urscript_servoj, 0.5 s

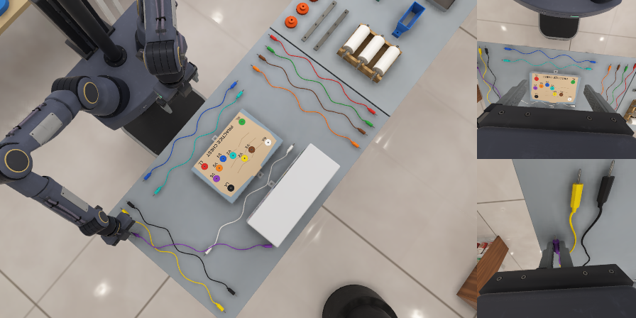R joints 51 35 14 99 -25 20 -24, 456 -483 886, 35 0 -94, 0 100 0, 11. L joints -44 24 0 78 -14 93 45, 377 -5 1241, 0 0 -100, 0 100 0, 110. Torso joints 577. Base. Camera 717 -156 2131, -10 12 -99, 78 62 -1
servoj([0.8874, 0.6104, 0.2374, 1.7225, -0.4292, 0.3506, -0.4213]) # right
rq_move(230) # right
servoj([-0.7760, 0.4128, -0.0030, 1.3632, -0.2475, 1.6145, 0.7934]) # left
rq_move(0) # left
set_torso([0.577])
set_base([0.000, 0.000, 0.0000])

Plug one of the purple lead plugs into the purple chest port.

servoj([0.8812, 0.6323, 0.2250, 1.7196, -0.4360, 0.3312, -0.4174]) # right
rq_move(204) # right
